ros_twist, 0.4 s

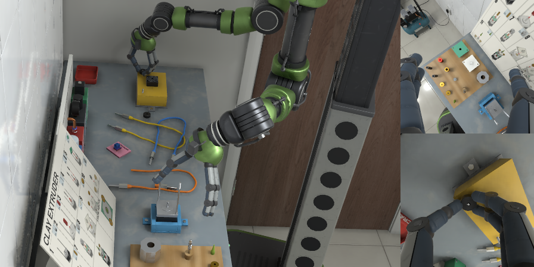R 570 -224 64, -4 0 -100, -98 22 4, 13, tips 0 -15 143, 12 15 146, -12 14 145. L 249 583 284, 23 51 -83, 91 -42 0, 126, tips 0 75 145, 12 -74 147, -12 -74 147. Base. Camera 91 1661 1281, 10 -79 -60, -97 -21 12

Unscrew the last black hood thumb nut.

right_twist: {linear: {x: -0.001, y: -0.004, z: 0.015}, angular: {x: -0.01, y: 0.01, z: -1.34}}
right_gripper: {position: 0.021}
right_thumb: {thumb_x: 0.000, thumb_y: -0.064, thumb_z: 0.029}
right_index: {index_x: 0.000, index_y: 0.058, index_z: 0.024}
right_middle: {middle_x: 0.000, middle_y: 0.055, middle_z: 0.021}
left_twist: {linear: {x: 0.000, y: 0.000, z: 0.000}, angular: {x: 0.00, y: 0.00, z: 0.00}}
left_gripper: {position: 0.126}
left_thumb: {thumb_x: 0.000, thumb_y: 0.000, thumb_z: 0.000}
left_index: {index_x: 0.000, index_y: 0.000, index_z: 0.000}
left_middle: {middle_x: 0.000, middle_y: 0.000, middle_z: 0.000}
cmd_vel: {linear: {x: 0.000, y: 0.000}, angular: {z: 0.000}}
